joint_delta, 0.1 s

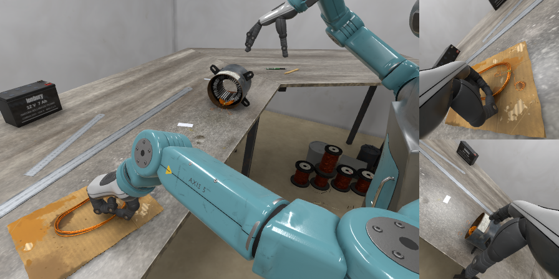R joints 130 32 -73 94 81 -102 60, 554 -137 236, 0 0 -100, 100 0 0, 96, tips 15 -12 123, 21 106 124, 4 106 125. L joints 119 59 -107 81 71 -55 44, 671 429 3, 5 2 -100, -97 -24 -5, 0, tips 17 -39 106, 19 -50 108, 6 -45 63. Torso joints 173. Camera 379 648 405, 34 -77 -54, -90 -44 5

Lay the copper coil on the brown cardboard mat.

L500500500500500500500501t501505501i499491500m500501510
